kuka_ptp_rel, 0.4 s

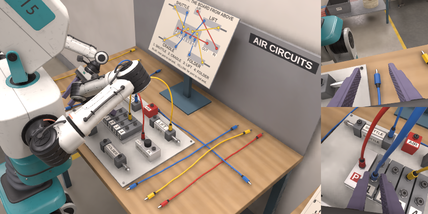R joints 111 -1 -115 122 56 -67 113, 387 78 78, 55 23 -80, 39 -92 0, 23. L joints 92 50 -117 92 122 -106 37, 279 306 47, -78 1 -63, 2 100 0, 62. Torso joints 385. Base. Camera -70 -924 1000, 45 62 -64, 81 -59 0

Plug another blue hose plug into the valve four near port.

R: PTP_REL {A1 3.78, A2 3.34, A3 4.90, A4 5.19, A5 6.36, A6 -2.19, A7 -0.83}
R: GRIP(27.4)
L: PTP_REL {A1 0.02, A2 -0.02, A3 0.01, A4 0.05, A5 0.03, A6 0.00, A7 0.09}
